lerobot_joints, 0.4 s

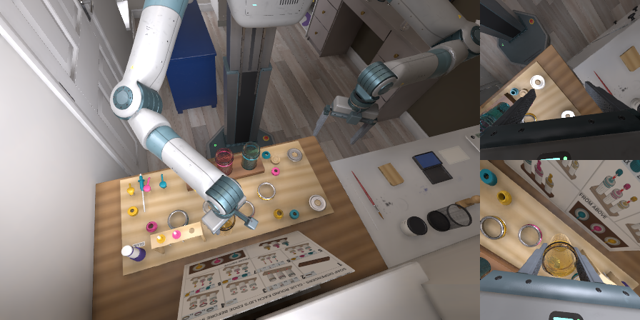R joints 51 31 -62 76 57 -87 4, 662 -248 920, 0 0 -100, 57 -82 0, 66. L joints 60 46 -83 126 65 -91 54, 449 199 1020, 0 0 -100, 42 91 0, 128. Torso joints 930. Base. Camera 838 -274 1656, -47 15 -87, 20 98 5
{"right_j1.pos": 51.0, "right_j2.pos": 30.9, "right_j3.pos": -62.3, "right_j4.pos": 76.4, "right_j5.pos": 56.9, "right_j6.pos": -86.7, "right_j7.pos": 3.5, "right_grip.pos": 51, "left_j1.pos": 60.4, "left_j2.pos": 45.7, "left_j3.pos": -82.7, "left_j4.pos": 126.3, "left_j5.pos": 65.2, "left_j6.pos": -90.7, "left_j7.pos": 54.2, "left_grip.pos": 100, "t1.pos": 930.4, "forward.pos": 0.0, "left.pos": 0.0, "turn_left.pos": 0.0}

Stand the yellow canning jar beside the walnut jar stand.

{"right_j1.pos": 51.4, "right_j2.pos": 32.2, "right_j3.pos": -61.8, "right_j4.pos": 79.7, "right_j5.pos": 57.6, "right_j6.pos": -88.8, "right_j7.pos": 5.0, "right_grip.pos": 43, "left_j1.pos": 60.4, "left_j2.pos": 45.7, "left_j3.pos": -82.7, "left_j4.pos": 126.4, "left_j5.pos": 65.2, "left_j6.pos": -90.7, "left_j7.pos": 54.3, "left_grip.pos": 100, "t1.pos": 930.4, "forward.pos": 0.1, "left.pos": 0.0, "turn_left.pos": 0.0}
